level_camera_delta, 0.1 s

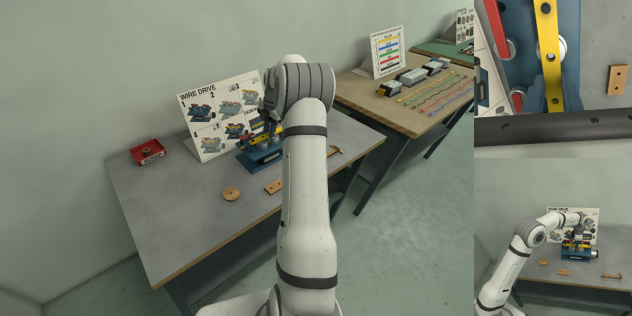R 129 551 733, 0 100 0, 57 0 -82, 21. Base. Camera 696, 0 69 73, 100 0 0

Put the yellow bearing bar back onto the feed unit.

R500505499500500500479
